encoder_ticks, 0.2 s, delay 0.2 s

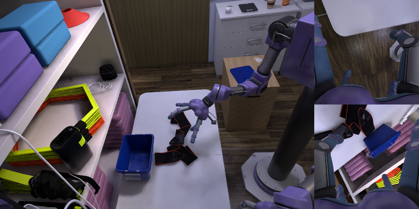R joints 2 7 117 12 -83 47, 644 -358 202, 73 -28 -62, 58 -23 78, 176, tips 0 -98 179, 146 0 158, 0 98 179, -146 0 158. L joints 43 1 67 53 -131 135, 730 245 164, 10 -8 -99, -7 -99 8, 176, tips 0 98 179, 146 0 157, 0 -98 179, -146 0 157. Camera 1078 303 1140, -30 -66 -69, -83 54 -15
2066,2123,3379,2180,1098,2582,176,0,-98,179,146,0,158,0,98,179,-146,0,158,2536,2059,2808,2656,557,3581,176,0,98,179,146,0,157,0,-98,179,-146,0,157

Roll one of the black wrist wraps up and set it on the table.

2148,2113,3314,2278,935,2651,152,0,-88,179,146,0,157,0,81,179,-146,0,157,2401,2118,3033,2822,682,3422,152,0,88,179,146,0,157,0,-81,179,-146,0,157
